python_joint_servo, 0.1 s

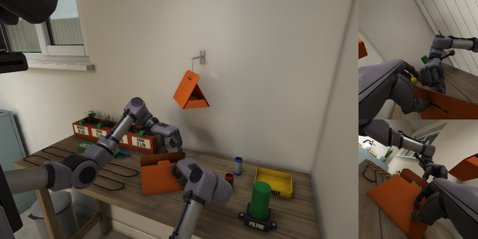R joints 28 -8 101 54 -77 -46, 608 -17 56, 32 58 -75, 36 66 66, 4, tips 15 33 124, 22 61 125, 5 44 74, -11 40 66, -27 38 59. L joints 63 -5 59 64 -102 -56, 647 16 128, -6 -46 -89, -4 89 -46, 32, tips 15 -13 124, 23 -77 126, 5 -44 74, -11 -40 66, -27 -38 59. Torso joints 492. Base. Camera 34 -374 549, 80 48 -36, 51 -86 -2
right.servo_j([0.491, -0.146, 1.754, 0.946, -1.349, -0.797])
right.gripper.move(0.004)
right.move_thumb(0.015, 0.033, 0.124)
right.move_index(0.022, 0.061, 0.125)
right.move_middle(0.005, 0.044, 0.074)
right.move_ring(-0.011, 0.040, 0.066)
right.move_little(-0.027, 0.038, 0.059)
left.servo_j([1.094, -0.090, 1.028, 1.121, -1.774, -0.973])
left.gripper.move(0.032)
left.move_thumb(0.015, -0.013, 0.124)
left.move_index(0.023, -0.077, 0.126)
left.move_middle(0.005, -0.044, 0.074)
left.move_ring(-0.011, -0.040, 0.066)
left.move_little(-0.027, -0.038, 0.059)
torso.move(0.492)
base.move(0.000, 0.000, 0.000)

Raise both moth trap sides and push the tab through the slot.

right.servo_j([0.493, -0.149, 1.744, 0.944, -1.345, -0.803])
right.move_thumb(0.015, 0.033, 0.125)
right.move_index(0.022, 0.060, 0.125)
right.move_middle(0.005, 0.044, 0.075)
left.servo_j([1.099, -0.084, 1.010, 1.123, -1.769, -0.987])
left.move_thumb(0.016, -0.013, 0.124)
left.move_ring(-0.012, -0.040, 0.065)
